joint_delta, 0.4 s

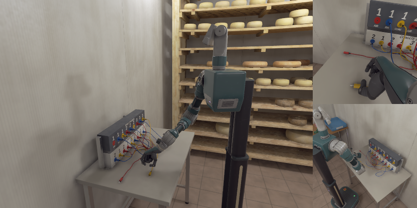R joints 14 24 -59 97 -15 -60 108, 469 17 43, 21 44 -87, 88 -48 -4, 14, tips 17 27 106, 18 67 108, 6 44 74, -10 40 66, -21 40 59. Torso joints 866. Base. Camera 411 1027 733, -1 -96 -27, -100 1 -2

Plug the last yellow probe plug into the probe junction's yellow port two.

R512513454462511604439501t500500500i500500500m500500500r500500500l500500500 B500500500
